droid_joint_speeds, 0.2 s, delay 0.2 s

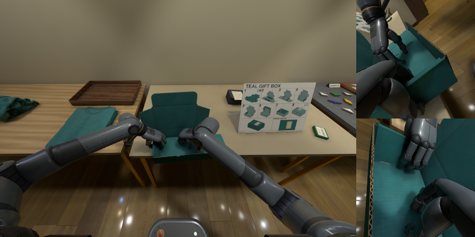R joints 19 30 -38 114 39 -72 -4, 498 -45 799, -3 -5 -100, 57 82 -5, 28, tips 17 24 123, 25 67 124, 6 70 124, -15 70 121. L joints 34 60 -50 115 83 -57 -36, 482 119 805, 1 3 -100, -10 99 3, 26, tips 17 -29 123, 26 -70 124, 6 -71 124, -15 -76 120. Torso joints 622. Base. Head 0 45. Camera 129 -1 1380, 71 0 -71, 0 -100 0

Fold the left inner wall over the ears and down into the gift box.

[0.00, 0.00, 0.00, 0.00, 0.00, 0.00, 0.00, 0.67, 0.000, 0.000, 0.000, 0.005, 0.006, 0.000, 0.000, 0.000, 0.000, 0.000, 0.000, 0.000, -0.01, 0.02, 0.01, 0.01, 0.02, 0.00, -0.02, 0.91, 0.000, -0.009, -0.005, 0.000, 0.006, 0.000, 0.000, 0.005, -0.001, 0.000, 0.000, 0.000, 0.000, 0.000, 0.000, 0.00, 0.00, 0.00]
